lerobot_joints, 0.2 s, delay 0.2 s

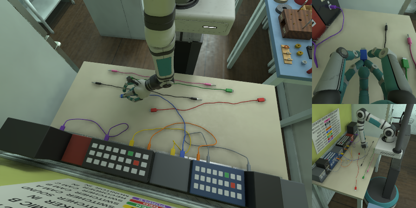R joints 3 62 129 68 -58 156, 396 -212 67, 18 -80 -57, -68 32 -66, 22, tips 0 -28 146, 27 -9 147, 5 6 145, 12 -17 93, -8 -3 144. Torso joints 856. Base. Camera 708 59 735, -39 -15 -91, -22 97 -7
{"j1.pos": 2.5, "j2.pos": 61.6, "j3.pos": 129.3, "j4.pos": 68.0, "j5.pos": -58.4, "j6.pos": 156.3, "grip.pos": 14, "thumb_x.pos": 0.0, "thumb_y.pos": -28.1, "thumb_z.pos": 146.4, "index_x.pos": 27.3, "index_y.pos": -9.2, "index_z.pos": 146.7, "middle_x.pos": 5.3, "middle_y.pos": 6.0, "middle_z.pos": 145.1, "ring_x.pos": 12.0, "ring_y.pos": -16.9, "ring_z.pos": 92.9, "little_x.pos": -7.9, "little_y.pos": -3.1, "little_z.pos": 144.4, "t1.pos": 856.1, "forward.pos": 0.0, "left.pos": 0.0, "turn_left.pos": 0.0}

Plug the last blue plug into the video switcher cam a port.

{"j1.pos": 1.4, "j2.pos": 59.3, "j3.pos": 134.0, "j4.pos": 51.4, "j5.pos": -62.6, "j6.pos": 156.3, "grip.pos": 4, "thumb_x.pos": 0.0, "thumb_y.pos": -28.0, "thumb_z.pos": 146.8, "index_x.pos": 27.4, "index_y.pos": -9.1, "index_z.pos": 145.9, "middle_x.pos": -1.6, "middle_y.pos": 0.7, "middle_z.pos": 140.0, "ring_x.pos": 11.9, "ring_y.pos": -16.8, "ring_z.pos": 92.9, "little_x.pos": -0.7, "little_y.pos": 1.6, "little_z.pos": 139.3, "t1.pos": 856.1, "forward.pos": 0.0, "left.pos": 0.0, "turn_left.pos": 0.0}
